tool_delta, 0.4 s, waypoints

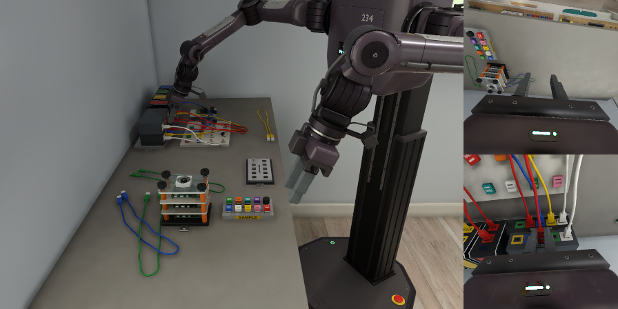R -260 547 1345, -40 92 2, -4 1 -100, 13. L 108 391 584, -38 93 0, -1 -1 -100, 40. Base. Camera 640, -1 47 88, 100 3 0

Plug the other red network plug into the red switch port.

R485501506500499500488 L499500501500500500500 B500500500
